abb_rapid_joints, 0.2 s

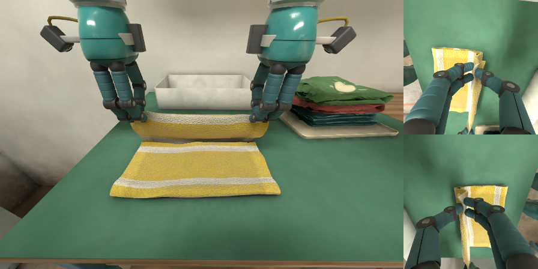R joints 91 54 -73 116 85 -86 -100, 414 -108 97, 2 0 -100, -100 -1 -2, 0, tips 0 -22 143, 12 -5 144, -12 -5 144. L joints 81 53 -60 115 -99 95 78, 421 124 99, 1 0 -100, 100 1 1, 0, tips 0 16 144, 12 -1 146, -12 -1 146. Torso joints 455. Base. Head 0 36. Camera 194 0 216, 81 0 -58, 0 -100 0
T_ROB_R: MoveAbsJ [90.7,54.1,-72.7,115.6,85.4,-86.2,-99.6], vmax, fine, tool0;
T_ROB_R: g_MoveTo 0.0;
T_ROB_R: Set_thumb [0.0,-22.0,143.5];
T_ROB_R: Set_index [11.5,-5.1,143.7];
T_ROB_R: Set_middle [-11.5,-4.9,143.5];
T_ROB_L: MoveAbsJ [81.1,53.0,-60.5,114.8,-98.5,95.0,77.5], vmax, fine, tool0;
T_ROB_L: g_MoveTo 0.0;
T_ROB_L: Set_thumb [0.0,16.0,144.3];
T_ROB_L: Set_index [11.5,-1.3,145.6];
T_ROB_L: Set_middle [-11.5,-0.8,145.6];
Set_torso [455.3];
Set_base [0.0,0.0,0.0];
Set_head [0.1,35.6];

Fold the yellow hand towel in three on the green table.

T_ROB_R: MoveAbsJ [89.6,54.5,-73.2,119.0,83.6,-85.7,-96.6], vmax, fine, tool0;
T_ROB_R: Set_thumb [0.0,-0.7,134.4];
T_ROB_R: Set_index [11.5,-19.3,135.4];
T_ROB_R: Set_middle [-11.5,-19.6,134.5];
T_ROB_L: MoveAbsJ [79.8,53.4,-61.0,118.3,-100.0,94.5,80.2], vmax, fine, tool0;
T_ROB_L: Set_thumb [0.0,-8.0,132.1];
T_ROB_L: Set_index [11.5,17.6,134.7];
T_ROB_L: Set_middle [-11.5,17.4,135.3];
Set_head [0.2,35.5];
